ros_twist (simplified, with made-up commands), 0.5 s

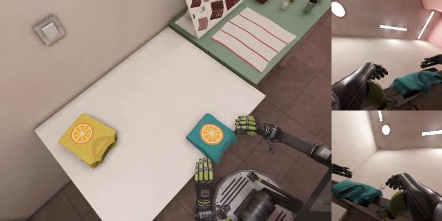R 395 -101 4, 70 71 -10, 7 7 100, 72, tips 15 4 125, 21 90 125, 4 90 125, -12 91 122, -28 92 108. L 389 121 4, 71 -70 -10, -8 6 -99, 71, tips 15 -4 124, 21 -90 125, 4 -90 125, -13 -90 122, -28 -92 108. Base. Camera 367 337 942, 33 -26 -91, -70 -72 -4

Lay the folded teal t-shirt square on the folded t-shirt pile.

right_twist: {linear: {x: 0.031, y: 0.057, z: 0.001}, angular: {x: 0.00, y: 0.00, z: 0.00}}
right_gripper: {position: 0.072}
right_thumb: {thumb_x: 0.000, thumb_y: 0.000, thumb_z: 0.000}
right_index: {index_x: 0.000, index_y: 0.000, index_z: 0.000}
right_middle: {middle_x: 0.000, middle_y: 0.000, middle_z: 0.000}
right_ring: {ring_x: 0.000, ring_y: 0.000, ring_z: 0.000}
right_little: {little_x: 0.000, little_y: 0.000, little_z: 0.000}
left_twist: {linear: {x: 0.032, y: -0.059, z: 0.001}, angular: {x: 0.00, y: 0.00, z: 0.00}}
left_gripper: {position: 0.071}
left_thumb: {thumb_x: 0.000, thumb_y: 0.000, thumb_z: 0.000}
left_index: {index_x: 0.000, index_y: 0.000, index_z: 0.000}
left_middle: {middle_x: 0.000, middle_y: 0.000, middle_z: 0.000}
left_ring: {ring_x: 0.000, ring_y: 0.000, ring_z: 0.000}
left_little: {little_x: 0.000, little_y: 0.000, little_z: 0.000}
cmd_vel: {linear: {x: 0.000, y: 0.000}, angular: {z: 0.000}}
